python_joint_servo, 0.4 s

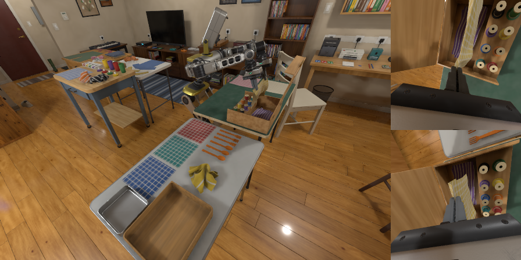R joints 111 39 -92 82 -89 86 -50, 568 -208 252, 37 3 -93, -93 -5 -38, 2. L joints 107 5 -86 65 87 -86 -27, 558 -36 251, 38 -11 -92, -93 -5 -37, 2. Torso joints 292. Base. Camera 899 -1179 728, -52 57 -63, 78 63 -7
right.servo_j([1.939, 0.683, -1.605, 1.430, -1.556, 1.507, -0.875])
right.gripper.move(0.002)
left.servo_j([1.876, 0.082, -1.494, 1.137, 1.522, -1.506, -0.471])
left.gripper.move(0.002)
torso.move(0.292)
base.move(0.000, 0.000, 0.000)

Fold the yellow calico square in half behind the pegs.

right.servo_j([1.888, 0.627, -1.606, 1.272, -1.646, 1.371, -0.968])
right.gripper.move(0.003)
left.servo_j([1.837, -0.004, -1.514, 0.925, 1.426, -1.374, -0.599])
left.gripper.move(0.004)
